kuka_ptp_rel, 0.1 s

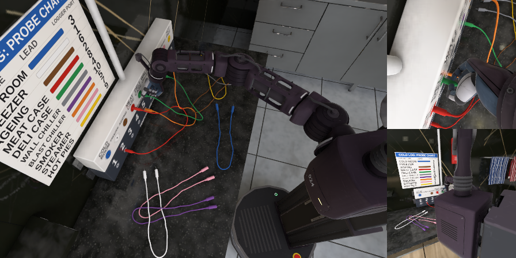R joints 89 57 -81 49 84 -75 129, 609 -476 161, 70 36 -62, -35 -57 -74, 0, tips 12 31 90, 15 49 92, 5 38 53, -9 36 47, -18 35 43. Torso joints 736. Base. Camera 480 128 903, -5 -49 -87, -99 16 -3

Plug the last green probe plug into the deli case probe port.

PTP_REL {A1 -0.03, A2 0.66, A3 -0.01, A4 1.39, A5 -0.12, A6 -0.08, A7 0.76}
SET_thumb({thumb_x -2.8, thumb_y -10.3, thumb_z 6.5})
SET_index({index_x -2.6, index_y 9.7, index_z 7.6})
